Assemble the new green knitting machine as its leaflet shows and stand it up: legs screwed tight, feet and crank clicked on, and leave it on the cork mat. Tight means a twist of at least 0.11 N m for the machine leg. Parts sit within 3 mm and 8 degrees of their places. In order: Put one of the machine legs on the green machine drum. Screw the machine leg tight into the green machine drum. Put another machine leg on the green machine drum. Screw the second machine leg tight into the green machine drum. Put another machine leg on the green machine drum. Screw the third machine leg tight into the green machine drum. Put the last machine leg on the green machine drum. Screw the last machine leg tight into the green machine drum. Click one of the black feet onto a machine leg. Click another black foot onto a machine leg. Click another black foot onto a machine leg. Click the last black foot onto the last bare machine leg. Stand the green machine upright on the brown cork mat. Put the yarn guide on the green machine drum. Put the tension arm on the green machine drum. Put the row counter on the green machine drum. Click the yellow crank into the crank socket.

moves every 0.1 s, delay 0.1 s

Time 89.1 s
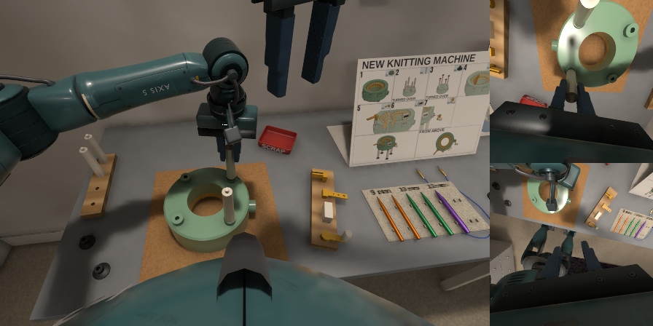C549 R513536310502600497583500556038e584489292 L491599342500600500401500517020e423550311 E500549

L500500500498561500500
L500500500499562500500
L500500500499561500500
L500500500499561500500
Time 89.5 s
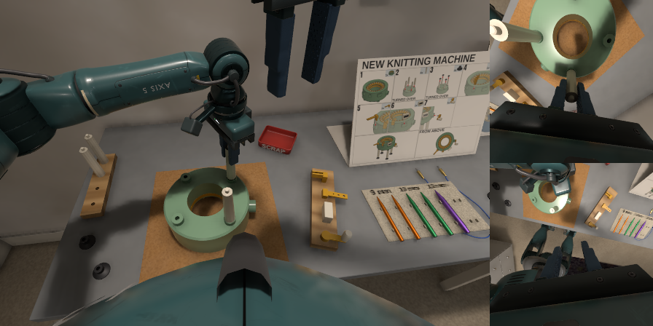C549 R513536310502600497583500556038e584489292 L491599342499600500451499587020e423548311 E500549

L500500500498561500500
L500500500498562500500
L500500499499562500500
L500500499499560500500
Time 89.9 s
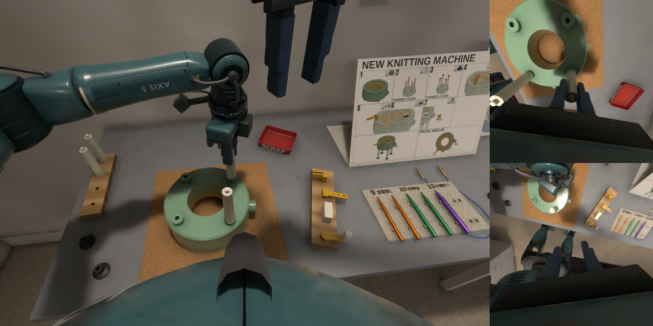C549 R513536310502600497583500556038e584489292 L491599342500600501538499593020e423546311 E500549

L500500500498560501500
L499500500498561500500
L499500500498561500500
L499500500499562501500
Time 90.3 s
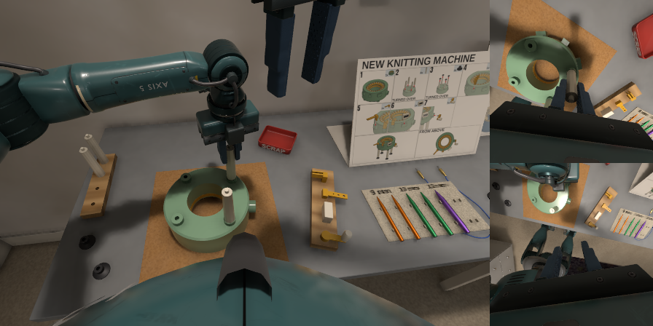C549 R513536310502600497583500556038e584489292 L491599342501600502595499530020e422545311 E500549

L500500500499561501500
L500500500498561501500
L500500500498559501500
L499500500499541500500
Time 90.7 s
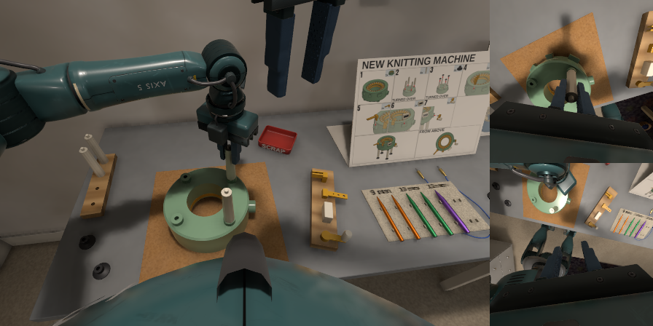C549 R513536310502600497583500556038e584489292 L491599342501600501583500444020e422544311 E500549

L499500500499518500500
hold
L500500500
L500500500499500500510
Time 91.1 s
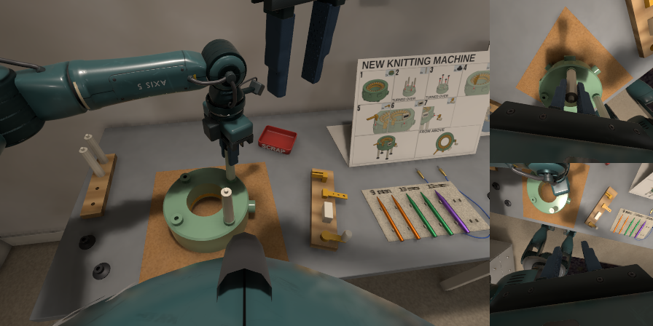C549 R513536310502600497583500556038e584489292 L491599342501600501557500418020e422544311 E500549

hold
hold
hold
L500500500500498500500
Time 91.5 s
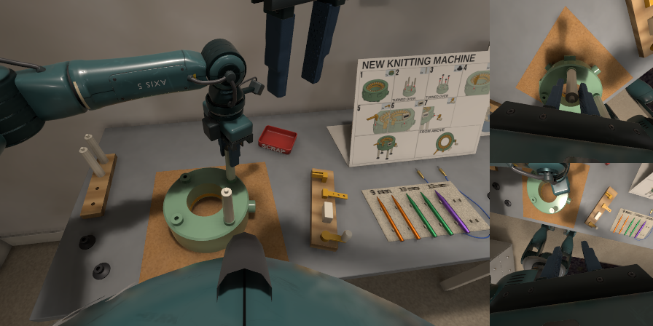C549 R513536310502600497583500556038e584489292 L491599342501600500557500418030e422544311 E500549

L500500500500480501500
L500500500501457501500
L501500500501443501500
L500500500501440500500
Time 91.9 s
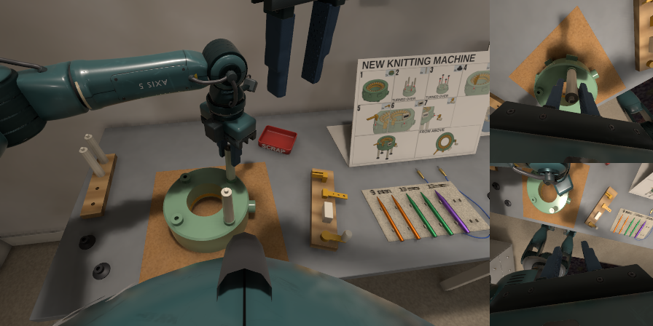C549 R513536310502600497583500556038e584489292 L491599342500600501579500438030e422544311 E500549

L500500500501439500500
L500500499501439500500
L500500499500440500500
L500500500500439501500
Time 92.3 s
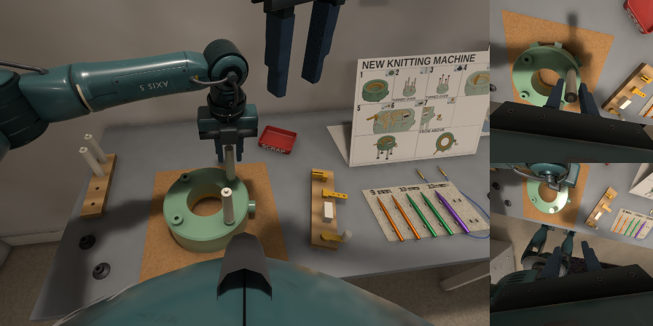C549 R513536310502600497583500556038e584489292 L491599342500600501598500521030e422545311 E500549

L500500501501440501500
L500500500501439501500
L500500500501440500500
L500500500501442500500
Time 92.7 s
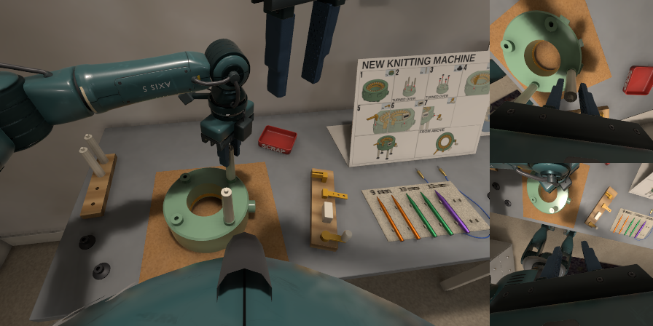C549 R513536310502600497583500556038e584489292 L491599342499600501545500589030e423546311 E500549

L500500500501459500500
L500500500500483500500
L500500500500496500500
hold
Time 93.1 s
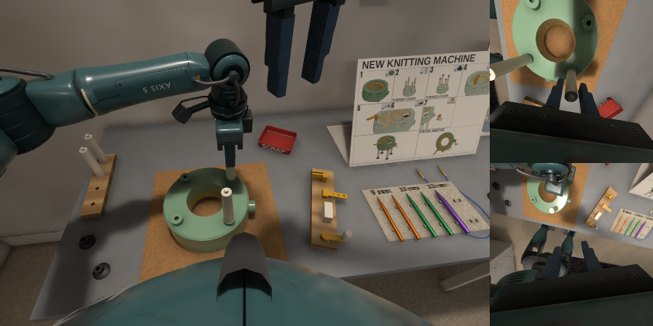C549 R513536310502600497583500556038e584489292 L491599342499600500489500599030e423547311 E500549

hold
L500500500500501500482
hold
hold
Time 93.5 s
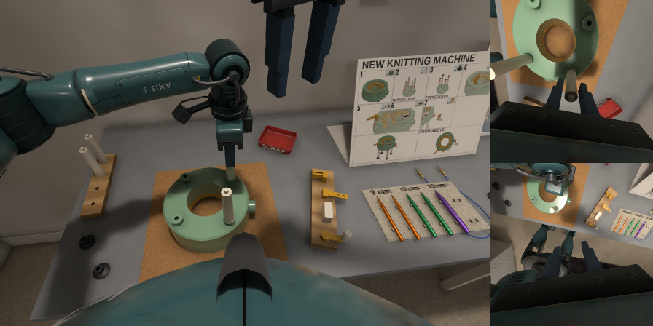C549 R513536310502600497583500556038e584489292 L491599342499600500489500599028e423547311 E500549

hold
L500500500500501500500
L500500500500517500500
L500500500499537500500
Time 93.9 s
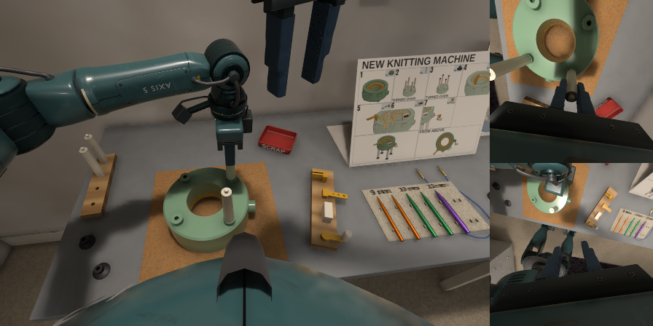C549 R513536310502600497583500556038e584489292 L491599342499600500489500599020e423547311 E500549

L500501500499549500500
L500501500499551500500
L500501500499552500500
L500501500498552500500
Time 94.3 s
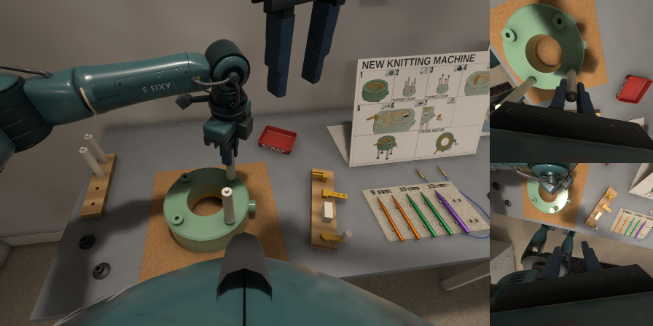C549 R513536310502600497583500556038e584489292 L491599342499600501549499587020e423546311 E500549

L500501500498542500500
L500501500498530500500
L500501500498524500500
L500501500498522500500
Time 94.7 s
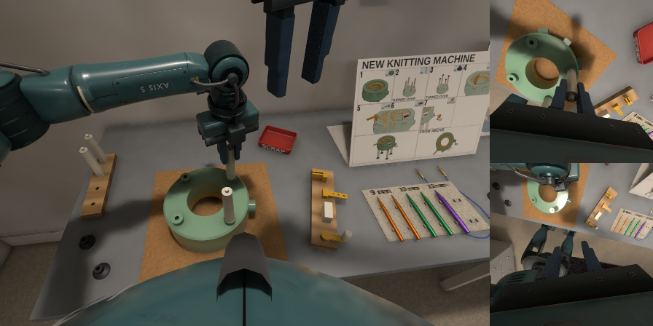C549 R513536310502600497583500556038e584489292 L491599342500600502590499543020e422545311 E500549

L500501500499521500500
L500501500499521500500
L500501499499514500500
L500501499499506500500
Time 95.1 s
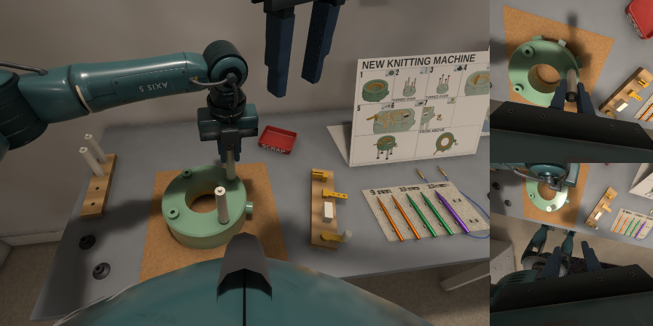C549 R513536310502600497583500556038e584489292 L491599342500600502599499512020e422545311 E500549

hold
hold
L500501499499500501519
hold
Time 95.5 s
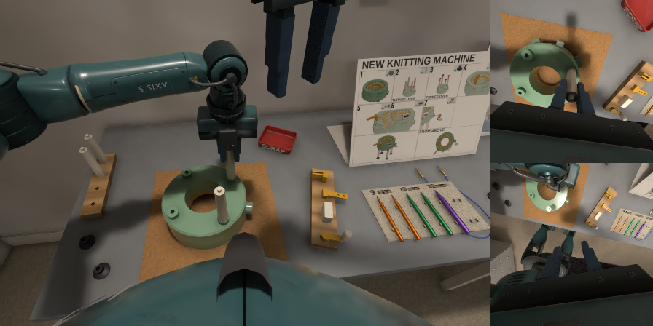C549 R513536310502600497583500556038e584489292 L491599342501600502600499507020e422545311 E500549

L500501500
hold
hold
hold
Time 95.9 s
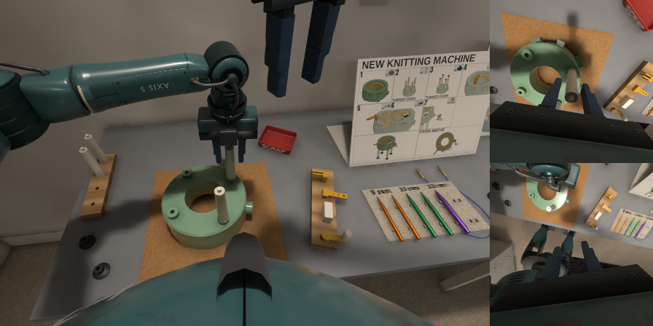C549 R513536310502600497583500556038e584489292 L491600342500600501600500507039e423545311 E500549

L500493500
L500479500
L500465501500498500500
L500458501500493500500
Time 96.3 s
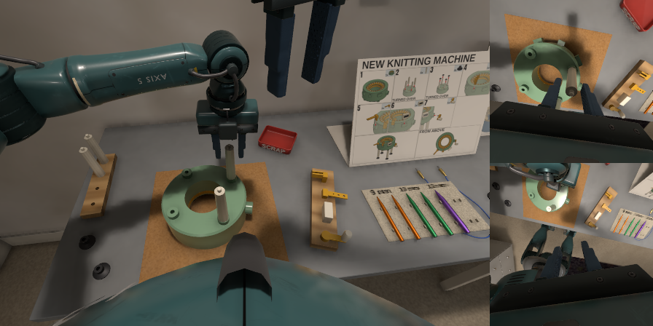C549 R513536310502600497583500556038e584489292 L491594342500600501600500508039e422543311 E500549

L499459501500484500500
L495464501500470500500
L485474503500458500500
L469487506500454500500
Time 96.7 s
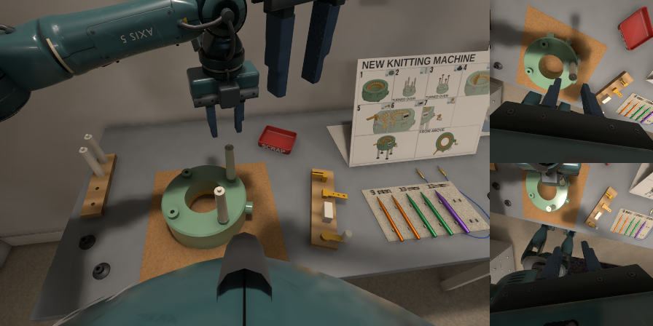C549 R513536310502600497583500556038e584489292 L489578342500600501592500539039e422535311 E500549

L455499507500454500503
L446508509500454500500
L444512510500453500500
L445514509500453500500
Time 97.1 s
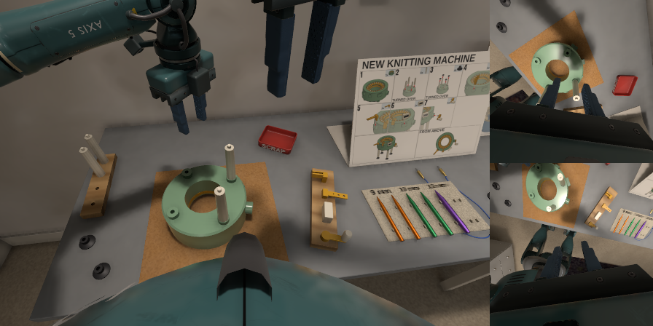C549 R513536310502600497583500556038e584489292 L470578346500600501547499588042e410535307 E500549

L446514508500454500500
L448513509500455501500
L448513509500454501500
L449512509501455501500
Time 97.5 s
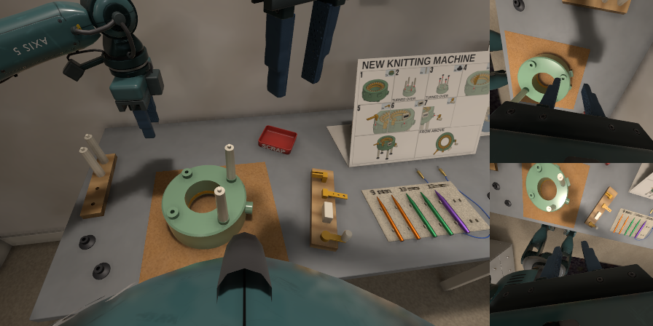C549 R513536310502600497583500556038e584489292 L447584349500600500482500598042e395538298 E500549

L446513509501454501503
L446513509500454500500
L449512509500454500500e484501483
L448512509500453501500
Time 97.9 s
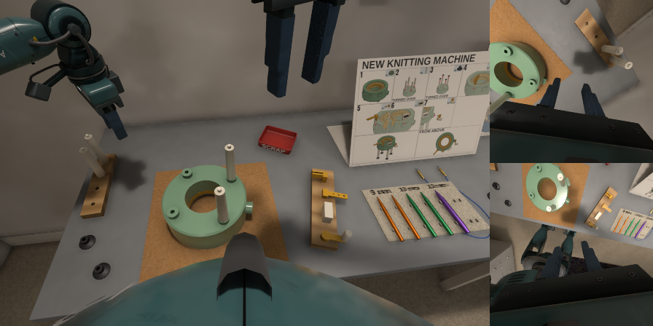C549 R513536310502600497583500556038e584489292 L425589353501600500424500565042e386540290 E500549

L448512509500455501500
L447513509500454501500
L453515508500459501500
L467520505501471501500
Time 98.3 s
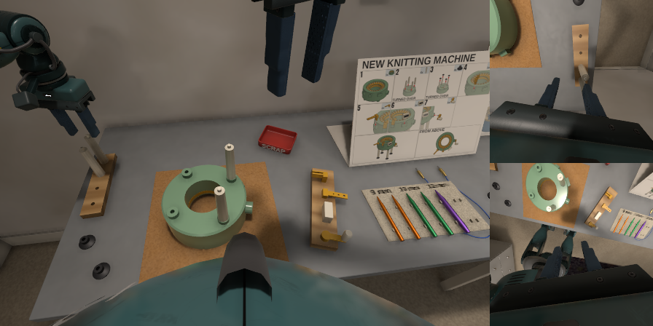C549 R513536310502600497583500556038e584489292 L403594356501600500400501503045e382541285 E500549

L481522502501483501500
L492513501500493501500
hold
hold
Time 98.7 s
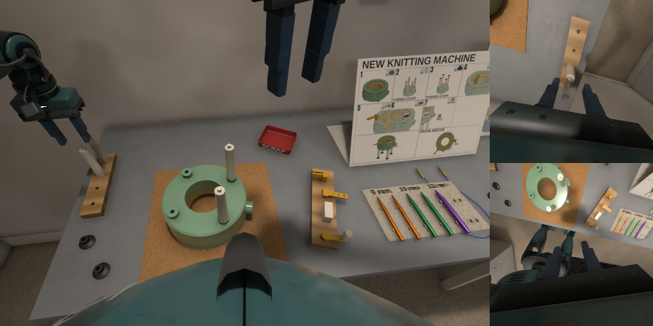C549 R513536310502600497583500556038e584489292 L395601357500600500402500480045e382544284 E500549

hold
hold
L501514500500500500494
L502526499
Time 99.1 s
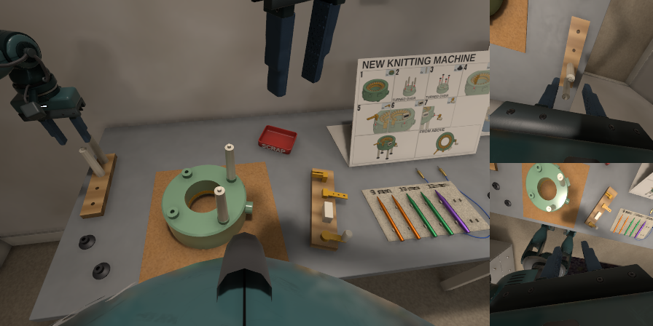C549 R513536310502600497583500556038e584489292 L395601358500600500402500481044e382544284 E500549

L502530498
L501526499
L501523500
L501520500
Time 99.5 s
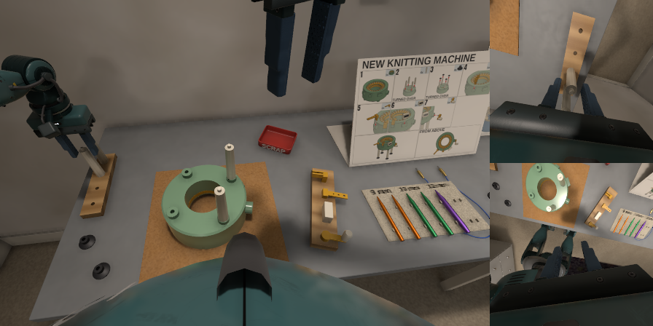C549 R513536310502600497583500556038e584489292 L396613357500600500402500480039e382548284 E500549

L500512500
L499504500
hold
L500500499500500500475
hold
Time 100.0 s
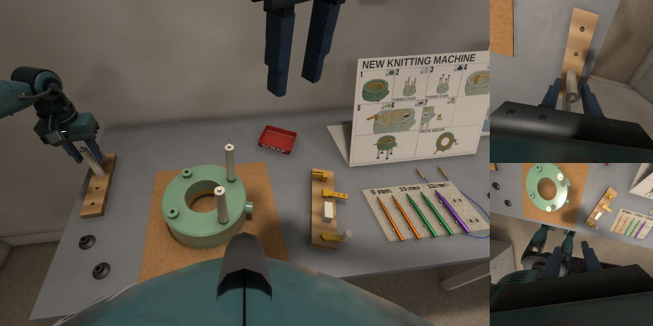C549 R513536310502600497583500556038e584489292 L396617357500600500402500481039e383550285 E500549

hold
hold
hold
hold
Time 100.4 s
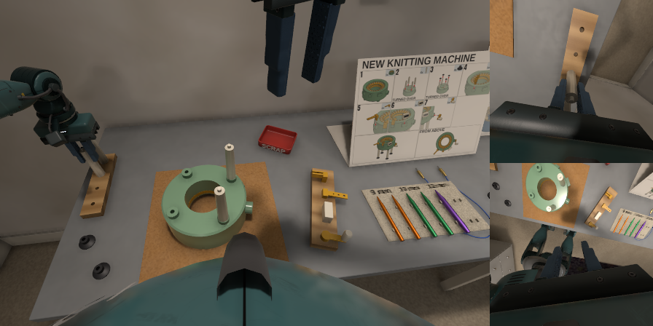C549 R513536310502600497583500556038e584489292 L396617357500600500402500481020e383550285 E500549

L500500500500500500491
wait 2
L504485498500498500500
L511472494500495500500
L525472485501487500500
L537480477500479500500
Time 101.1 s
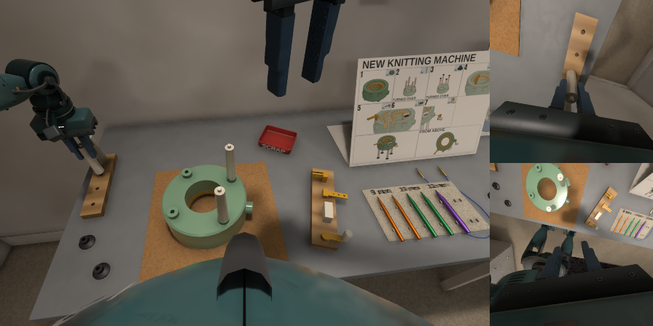C549 R513536310502600497583500556038e584489292 L398611356500600500403500477020e382548283 E500549

L545484472500475500500e494493493
L546485471500475500500e497492497
L546486470500475500500
L546486471499475500500
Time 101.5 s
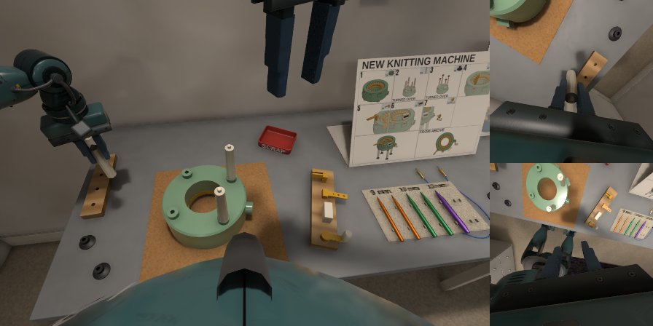C549 R513536310502600497583500556038e584489292 L415604345500600501415500447020e379545280 E500549

L547485471499474500500
L547485471500474500500
L546485471500475500500
L546485471500475500500
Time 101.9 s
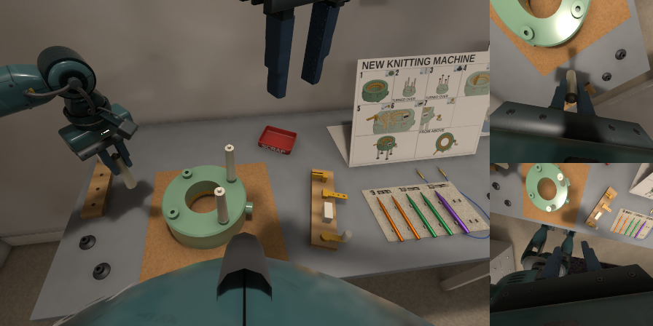C549 R513536310502600497583500556038e584489292 L435598333499600501441500420020e380544282 E500549

L547485471500475500500
L545487472500476500500e520496522
L534499479499481500500e515498517
L521510486499488500500
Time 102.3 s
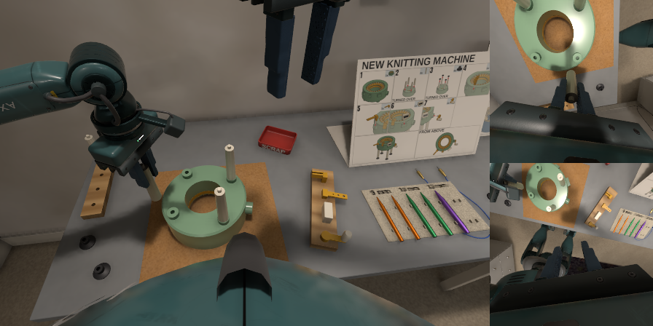C549 R513536310502600497583500556038e584489292 L454592321499600501473501404020e387543290 E500549

L510511494500494499500
L503504498
hold
hold
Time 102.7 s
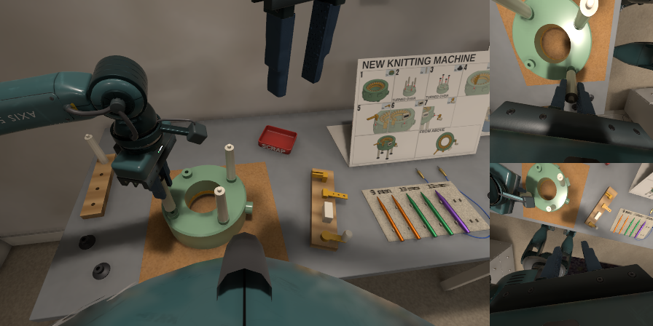C549 R513536310502600497583500556038e584489292 L460595317500600500484500401020e390544293 E500549

L500501501499500500500
L500502501
L500503500499500499500
L500503500
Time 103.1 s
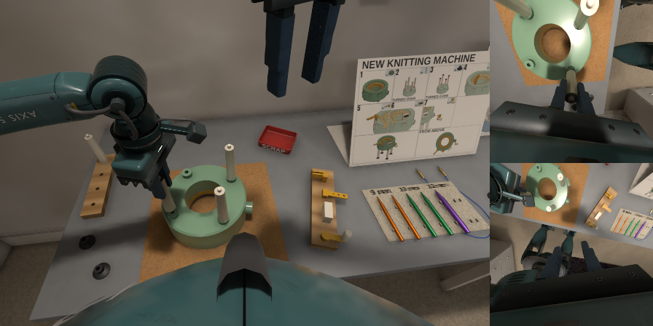C549 R513536310502600497583500556038e584489292 L460595317500600500484500401020e390544293 E500549

L500503501500500499500
L500504501
L500504500
L500503499500504500500
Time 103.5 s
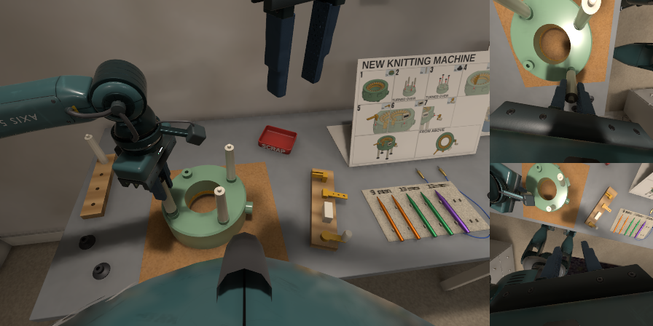C549 R513536310502600497583500556038e584489292 L460597317502600499484499401020e389545292 E500549

L500502500500524500500
L500501500499546500500
L500501500498556500500
L500501500498559500500
